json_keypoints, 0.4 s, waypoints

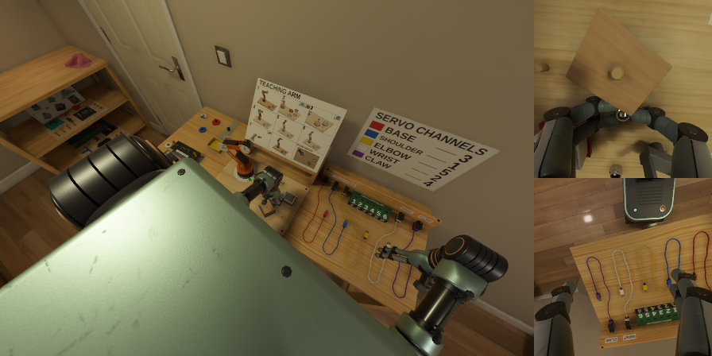R 433 -238 221, 0 0 -100, 0 100 0, 126, tips 0 -75 146, 12 74 147, -12 74 147. L 411 292 -1, 1 0 -100, -20 98 0, 13, tips 0 17 129, 12 -12 130, -12 -13 131. Base. Camera 104 45 879, 38 34 -86, 66 -75 0
{"right": {"points": [433.3, -238.0, 341.1, 433.1, -311.2, 221.2, 433.1, -165.1, 221.0], "thumb": [0.0, -74.9, 145.6], "index": [11.5, 73.7, 146.7], "middle": [-11.5, 73.7, 146.7]}, "left": {"points": [410.2, 292.1, 119.3, 407.7, 308.1, -0.7, 414.1, 276.1, -0.6], "thumb": [0.0, 17.3, 129.3], "index": [11.5, -11.7, 130.2], "middle": [-11.5, -13.0, 130.7]}, "base": [0.0, 0.0, 0.000]}

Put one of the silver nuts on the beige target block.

{"right": {"points": [433.3, -237.8, 341.3, 433.0, -311.1, 221.4, 433.0, -165.0, 221.2], "index": [11.5, 73.6, 146.8], "middle": [-11.5, 73.6, 146.8]}, "left": {"points": [409.7, 291.3, 138.4, 408.7, 300.3, 18.3, 412.8, 280.7, 18.5], "thumb": [0.0, 14.3, 128.3], "index": [11.5, -10.0, 129.4], "middle": [-11.5, -9.1, 129.6]}, "base": [0.0, 0.1, 0.000]}
